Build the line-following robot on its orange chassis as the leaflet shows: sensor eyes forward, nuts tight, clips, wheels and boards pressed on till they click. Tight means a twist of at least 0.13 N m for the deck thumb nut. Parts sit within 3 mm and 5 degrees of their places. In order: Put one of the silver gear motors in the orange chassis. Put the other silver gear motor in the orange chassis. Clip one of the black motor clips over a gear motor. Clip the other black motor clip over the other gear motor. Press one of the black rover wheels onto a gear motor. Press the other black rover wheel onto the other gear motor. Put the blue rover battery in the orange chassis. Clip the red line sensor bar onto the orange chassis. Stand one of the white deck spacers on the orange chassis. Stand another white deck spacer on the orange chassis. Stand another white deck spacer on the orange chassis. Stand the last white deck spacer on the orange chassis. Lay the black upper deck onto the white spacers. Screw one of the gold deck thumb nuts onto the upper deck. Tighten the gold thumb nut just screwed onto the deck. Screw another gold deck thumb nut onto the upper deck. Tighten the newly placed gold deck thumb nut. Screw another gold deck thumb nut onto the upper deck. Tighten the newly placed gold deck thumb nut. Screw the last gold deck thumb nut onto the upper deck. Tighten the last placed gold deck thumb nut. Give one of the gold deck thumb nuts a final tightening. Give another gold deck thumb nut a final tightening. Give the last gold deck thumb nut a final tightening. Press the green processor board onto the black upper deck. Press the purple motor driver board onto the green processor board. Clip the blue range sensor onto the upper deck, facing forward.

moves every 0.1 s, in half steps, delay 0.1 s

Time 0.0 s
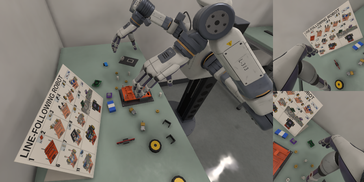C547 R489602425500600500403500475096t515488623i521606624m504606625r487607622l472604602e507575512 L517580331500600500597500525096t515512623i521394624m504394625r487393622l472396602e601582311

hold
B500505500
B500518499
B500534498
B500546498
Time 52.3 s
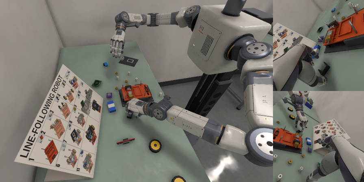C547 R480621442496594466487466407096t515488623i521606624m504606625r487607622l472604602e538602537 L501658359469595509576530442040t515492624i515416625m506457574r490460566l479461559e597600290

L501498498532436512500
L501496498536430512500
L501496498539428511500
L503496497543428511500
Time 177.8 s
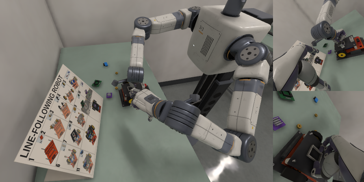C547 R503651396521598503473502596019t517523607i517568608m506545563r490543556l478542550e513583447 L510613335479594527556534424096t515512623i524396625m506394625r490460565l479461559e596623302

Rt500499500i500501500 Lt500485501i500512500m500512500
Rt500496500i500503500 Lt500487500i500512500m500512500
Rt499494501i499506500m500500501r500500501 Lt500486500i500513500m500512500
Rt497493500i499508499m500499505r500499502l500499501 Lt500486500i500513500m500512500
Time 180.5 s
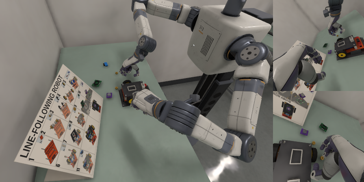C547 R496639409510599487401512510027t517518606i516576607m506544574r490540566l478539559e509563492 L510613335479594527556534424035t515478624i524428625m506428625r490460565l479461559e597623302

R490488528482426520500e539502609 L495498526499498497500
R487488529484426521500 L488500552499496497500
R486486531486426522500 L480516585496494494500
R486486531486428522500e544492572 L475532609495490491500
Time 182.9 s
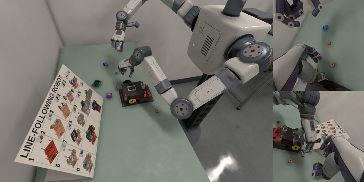C547 R480621443496594466488466407027t517518606i516576607m506544574r490540566l478539559e534549533 L491645422499600501585501448035t515478624i524428625m506428625r490460566l479461559e558631350

L498556510
L501530498
hold
hold
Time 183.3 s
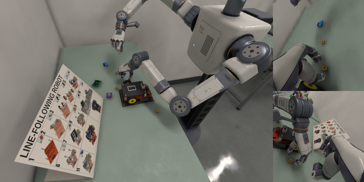C547 R480621443496594466488466407027t517518606i516576607m506544574r490540566l478539559e534548533 L490657427500600500586500449035t515478624i524428625m506428625r490460566l479461559e560635354

hold
L499514502t500496500i500504500m500505500
L499528502
L500536500t500496500i500504500m500505500
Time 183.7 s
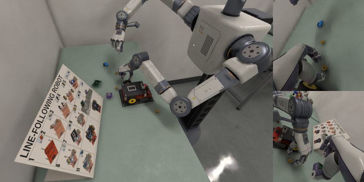C547 R480621443496594466488466407027t517518606i516576607m506544574r490540566l478539559e534548533 L490658427500600500586500449034t515478624i524428625m506429625r490460566l479461559e561635354

L498530499t500496500i500504500m500505500
L500518500i500504500m500505500
L500506500t500496500i500504500m500505500
Lt500496500i500504500m500505500
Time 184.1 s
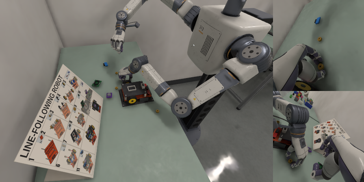C547 R480621443496594466488466407027t517518606i516576607m506544574r490540566l478539559e534548533 L490664427500600500586500449022t515472624i524434625m506436625r490460566l479461559e563637354

Lt500496500i500504500m500505500
L500500500t500496500i500504500m500505500
Lt500501500i500504500m500500499
Li500505500
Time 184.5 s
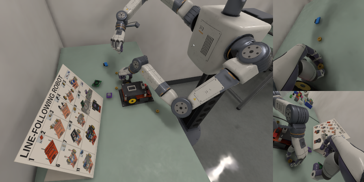C547 R480621443496594466488466407027t517518606i516576607m506544574r490540566l478539559e534548533 L490664427500600500586500449015t515470625i524439625m506440626r490460566l479461559e563637354

Li500505500
Li500503500
Lt500494499i499501499m500502500
Lt500492498m500503499r500500497l501499498
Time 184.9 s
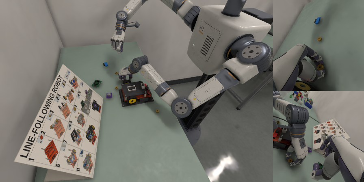C547 R480621443496594466488466407027t517518606i516576607m506544574r490540566l478539559e534548533 L490664427500600500586500449015t515471625i524443626m506440625r490460566l479461559e563637354

R499488508 L500486500
R499468522 L500462500i500503499m500503499r500500497l501500497
R499450546 L507434494500488500500t500493499i500504499m500504499r500500497l500500498
R502440573 L522418486498466499500l500500498
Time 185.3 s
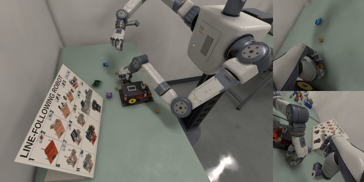C547 R480618444495594466488466407027t517518606i516576607m506544574r490540566l478539559e535548535 L490660427500600500586500449012t515469624i523442625m507440625r490460563l479460557e562636354

R503438587e559530559 L536422479498444499500t501492498m499505498r500500497l500500498
R502442584e554542555 L546442470498428499500t501491497m499506497r500500497l500499498
R501460562e537536536 L550464466497420501500t501490497i499504498l500499498
R498482530 L550474461497418501500i499505498r500499498l500499498e500504524
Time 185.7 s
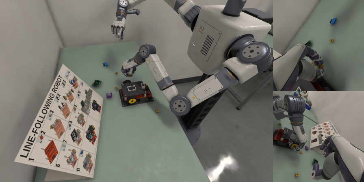C547 R480606460495594466488465407027t517518606i516576607m506544574r490540566l478539559e547553546 L496646423500600500598500482011t515468624i524443625m506440625r491460559l479460554e561636356

R498496505 L544482469500430500500t500490497l500499498e474474495
L531486479500452500500i499504499r499499498l500499498e443430455
L524490485498466499500e416374423
L522494479496470498500e420356429
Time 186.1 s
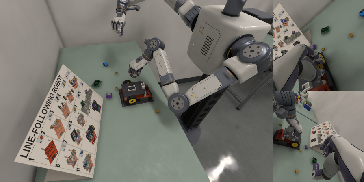C547 R480604464495594466488466407027t517518606i516576607m506544574r490540566l478539559e549555548 L505641417499600500596501529011t515468624i524444625m506441625r490459557l478459552e557631355

L522496475497470497500r500498499e442376454
L522496479499472497500e460402476
L524502480501474498500e474426484
L524512480498480499500e486452487
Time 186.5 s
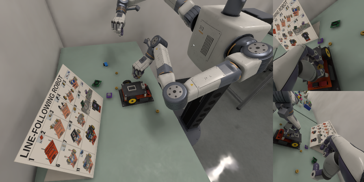C547 R480604464496594466488466407027t517518606i516576607m506544574r490540566l478539559e549555548 L510640413499600498588502548011t515468624i524443625m506440625r490457556l478458551e544606344

L517512486498488499500e494476493
L507506494e497490497
L501502498501498498500
L500500500
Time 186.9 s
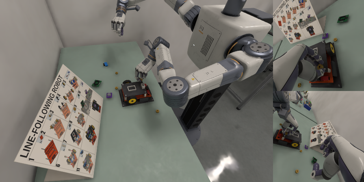C547 R480604464495594466488466407027t517518606i516576607m506544574r490540566l478539559e549555548 L513642410499600498583502556011t515468624i524443625m506440625r490457556l478458551e542599343

hold
hold
hold
L499500502
hold
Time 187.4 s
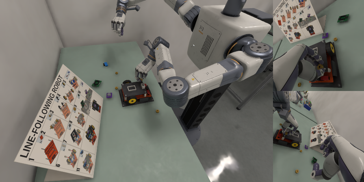C547 R480604464495594466488466407027t517518606i516576607m506544574r490540566l478539559e549555548 L513642410500600498582501557011t515468624i524443625m506440625r490457556l478458551e542600343

L501500503
hold
hold
hold
L499502502e498492499
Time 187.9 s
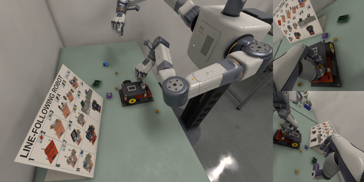C547 R480604464496594466488466407027t517518606i516576607m506544574r490540566l478539559e549555548 L513642410500600498582501557011t515468624i524443625m506440625r490457556l478458551e542600343

L500504504e496486500
L500504504e495484502
L502506501t499490497m500506497e496486500
L500504500502500501500e496484498
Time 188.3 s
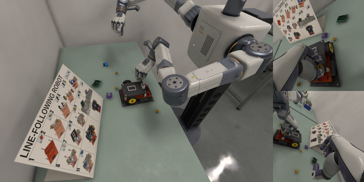C547 R480604464496594466488466407027t517518606i516576607m506544574r490540566l478539559e549555548 L513643411500600498582501557011t515468624i524443625m506440625r490457556l478458551e541598343

L500504500e496482498
L501504498e496482498
L500506500e496482500
L500506500e496482500
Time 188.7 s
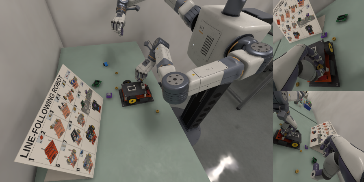C547 R480604464496594466488466407027t517518606i516576607m506544574r490540566l478539559e549555548 L514644411499600499582501557011t514468624i523444625m506440625r490457556l478458551e540594343

L500506500e497484503
Lt500492498i500502499
Lt500494498m500505498
hold
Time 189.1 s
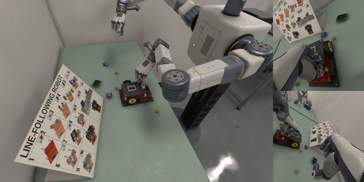C547 R480604464495594466488466407027t517518606i516576607m506544574r490540566l478539559e549555548 L513645411499600499582501557011t514468624i524444625m506440625r490457556l478458551e540591343

hold
L499504502501548498500t500490497i499503499m499506497
L501508503503598497500t501489497m499507497e527464416
L503506499503620499500t501488497e539456397
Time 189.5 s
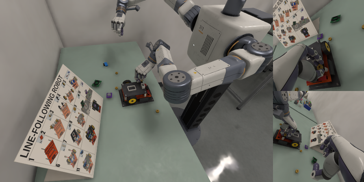C547 R480604464496594466488466407027t517518606i516576607m506544574r490540566l478539559e549555548 L513646411500600499593500538011t514469624i524444624m506440624r490457556l478458551e540590340

L503500499502622501500t501486496i499503499m500508497
L503500499500618500500t500485496i499504499e546462416
L502500501500614500500t499485495i499505498m500509496
L502500501503598499500e524446460
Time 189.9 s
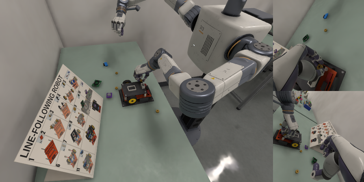C547 R480604464495594466488466407027t517518606i516576607m506544574r490540566l478539559e549555548 L514646411500600499589499455010t516467624i523444625m506441624r490457556l478458551e549582321

Re500498500 L501500498503578499500e511438485
L500500500503566499500
L500500500502562501500
L498500499502560501500
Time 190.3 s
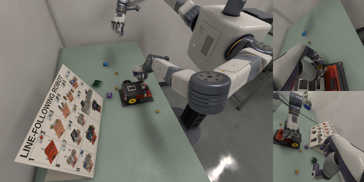C547 R480604464495594466488466407027t517518606i516576607m506544574r490540566l478539559e549555548 L515646411500600499552499415009t516468624i523445624m506441624r490457556l478458551e552570317

L498500499500558500500e497530501
L497500501500560500500t498485495i499503499e500576496
Re502504501 L499500502501562498500e502596501
L500500500501580498500e491604525
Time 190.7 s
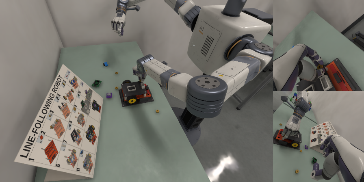C547 R480604464495594466488466407027t517518606i516576607m506544574r490540566l478539559e549555548 L514646411499600500512500401009t517468624i523445624m506442624r490457556l478458551e552575317

L498502499500600500500
L500502500500614500500t496484495
L500500500498622499500
L497500501499624497500e452500603
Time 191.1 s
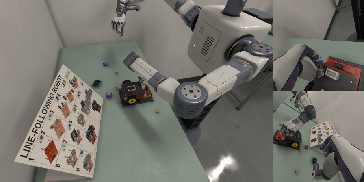C547 R480604464495594466488466407027t517518606i516576607m506544574r490540566l478539559e549555548 L515646410499600500444500417009t516468624i523445624m506442624r490457556l478458551e547590325

L499502502499624497500e450476611
L499500502498624499500
L498500504497624501500
L498500504498624499500
